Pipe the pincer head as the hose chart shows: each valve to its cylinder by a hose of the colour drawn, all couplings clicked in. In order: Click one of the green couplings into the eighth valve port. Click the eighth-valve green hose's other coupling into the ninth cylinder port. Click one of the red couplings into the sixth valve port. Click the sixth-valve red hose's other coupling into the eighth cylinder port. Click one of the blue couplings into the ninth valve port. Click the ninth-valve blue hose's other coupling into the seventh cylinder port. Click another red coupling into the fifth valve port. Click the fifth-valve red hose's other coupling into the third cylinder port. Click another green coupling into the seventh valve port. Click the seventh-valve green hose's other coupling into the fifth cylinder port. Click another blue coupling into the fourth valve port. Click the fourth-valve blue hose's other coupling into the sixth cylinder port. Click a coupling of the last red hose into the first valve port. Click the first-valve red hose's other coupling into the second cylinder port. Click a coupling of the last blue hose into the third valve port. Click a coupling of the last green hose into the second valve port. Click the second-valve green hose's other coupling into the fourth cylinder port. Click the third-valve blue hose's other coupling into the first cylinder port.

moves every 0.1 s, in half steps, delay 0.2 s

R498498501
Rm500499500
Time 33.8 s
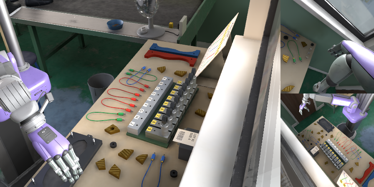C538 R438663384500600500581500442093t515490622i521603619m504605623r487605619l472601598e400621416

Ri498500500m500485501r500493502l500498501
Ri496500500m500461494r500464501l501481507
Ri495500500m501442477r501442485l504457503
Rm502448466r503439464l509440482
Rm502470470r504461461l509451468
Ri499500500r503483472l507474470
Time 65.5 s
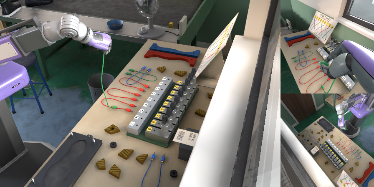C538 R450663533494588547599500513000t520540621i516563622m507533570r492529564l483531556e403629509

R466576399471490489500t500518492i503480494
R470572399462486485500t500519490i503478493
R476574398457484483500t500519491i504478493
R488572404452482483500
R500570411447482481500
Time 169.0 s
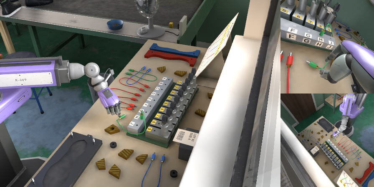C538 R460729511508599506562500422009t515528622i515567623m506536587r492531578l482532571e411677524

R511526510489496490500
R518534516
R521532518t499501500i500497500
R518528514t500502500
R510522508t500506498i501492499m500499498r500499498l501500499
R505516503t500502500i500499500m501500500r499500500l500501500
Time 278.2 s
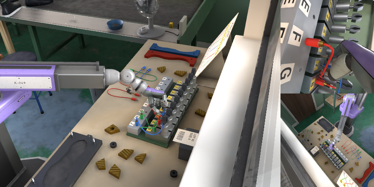C538 R513725503529567431591502541000t513536621i516558621m507533570r492529564l483531557e450685521

Rt500499500r501500500l501500500
Rt501496500i499505501m500501507r500500504l501500504
Rm500502509r500501507l500500509
Rt501498500m500502509r500501505l500499508
R497492503t501499500i500502500m499503508r500500503l500501506
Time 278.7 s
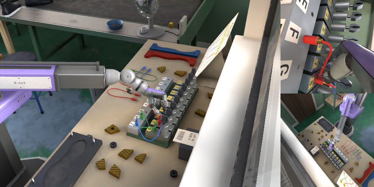C538 R513725502528567431591503540001t514532621i516562622m507533576r492529568l482531560e450685521

R494480510t501496500i500504500m499502507r500501503l500502505
R494470512509500502500m500501506
R498464511527502508500r499501503
R503462505538502514500r499501503l500501502
R507460504545502516500r499501503
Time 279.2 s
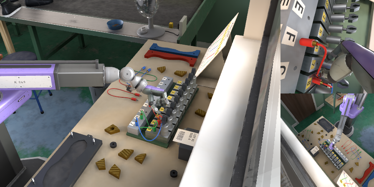C538 R513721504528570434591502540008t515529621i516567623m506536585r492530574l482532567e450679520

R507460504545502516500
R508462506545502516500r500500502l501500501
R505470505536502514500
R502482501
Rl500500501
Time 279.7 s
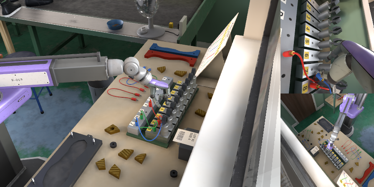C538 R514713507515592464592500539009t515528621i515567623m507536586r491531578l481533569e458665510

hold
hold
Rl501500501
R497496497501502498500t500500501i500497500
R494494491506512492500
R488492484513526487500t501505499i501493499m500500499r500500498l500500499
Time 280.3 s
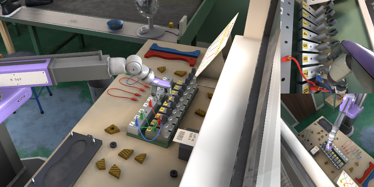C538 R514712507514594469593499537008t515528622i516566623m507536586r491531579l482532570e458664509

R482492477521536483500t500502500i500499500m500501501r500500499l500500501
R482494475524542478500t500502500l500500501
R482498473523544476500
R480502474523544476500
R480506474523544476500i500501500
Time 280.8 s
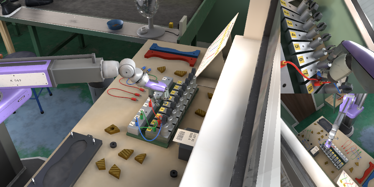C538 R512711503520596479598481507005t515530622i516564622m507537587r491531578l482532570e449667507

R482508475522544479500
R485510479518538481500
R488508484515530484500
R491506490508518490500
hold
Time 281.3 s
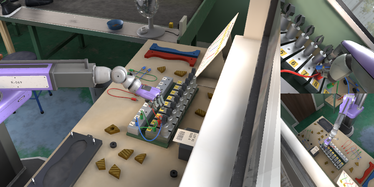C538 R508713498531594488589467470005t515530622i516565623m507537587r491531578l482532570e441674508

R498498499
hold
hold
R507514494
R516530490
R522538489
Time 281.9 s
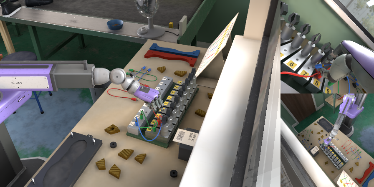C538 R508714497532594488588465467005t515530622i516565623m507537587r491531578l482532570e441676508

R520534489
R517528492
R513520493t500501500i500499500
R509512494
R507510494m499502502
